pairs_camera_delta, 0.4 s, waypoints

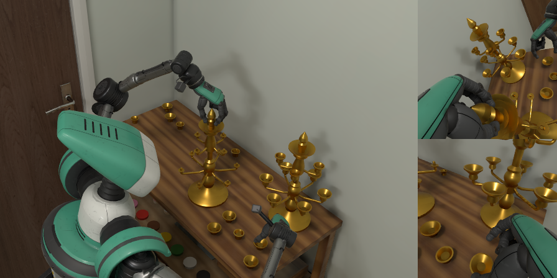R 175 302 1686, -43 49 76, 58 -50 64, 38, tips 15 11 125, 15 83 125, 6 44 74, -10 40 66, -21 39 60. L 8 -63 1731, -4 79 61, -98 -14 12, 20, tips 17 -29 124, 24 -65 125, 6 -64 124, -10 -40 61, -21 -40 55. Base. Camera 1336, 4 -79 -61

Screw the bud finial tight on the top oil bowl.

R: position x=+0 y=+0 z=+0 grip=-1 thumb thumb_x=+0 thumb_y=+0 thumb_z=+0 index index_x=+0 index_y=+0 index_z=+0 middle middle_x=+0 middle_y=+0 middle_z=+0 ring ring_x=+0 ring_y=+0 ring_z=+0 little little_x=+0 little_y=-1 little_z=+0 | L: position x=+2 y=+0 z=-1 rotation rx=-2.4 ry=+41.5 rz=+31.7 grip=-14 thumb thumb_x=+0 thumb_y=-5 thumb_z=-1 index index_x=-1 index_y=+2 index_z=+0 middle middle_x=+0 middle_y=+2 middle_z=+0 ring ring_x=+0 ring_y=+0 ring_z=-1 little little_x=+0 little_y=+0 little_z=+0 | base forward=+0 left=+0 turn_left=+0.0
